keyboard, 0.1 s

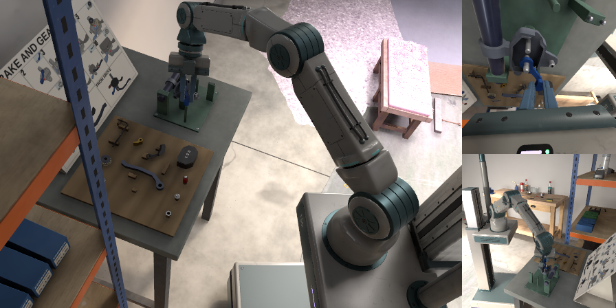R 1 905 843, 1 87 -49, 100 -1 -1, 14. Base. Camera 1861, 11 80 58, 99 -14 0

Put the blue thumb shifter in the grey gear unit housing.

> f3 x14
